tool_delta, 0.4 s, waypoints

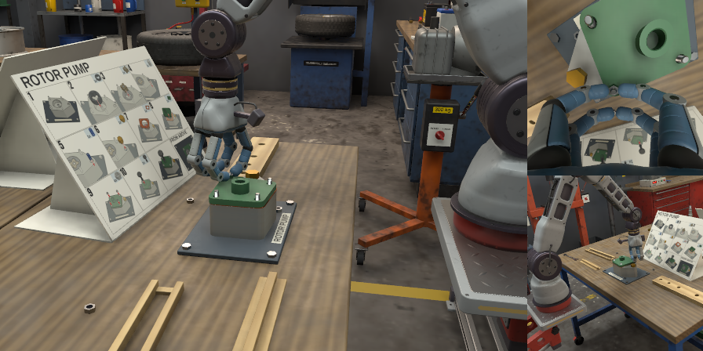R -74 332 895, -1 100 0, -58 0 -81, 11, tips 18 -15 131, 18 12 131, -18 8 131, -18 -9 130. Base. Camera 405, 0 34 94, 100 -1 0

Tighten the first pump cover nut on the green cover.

R501497501500500519489t500511494i500485491m500483490r500516491 B500500500
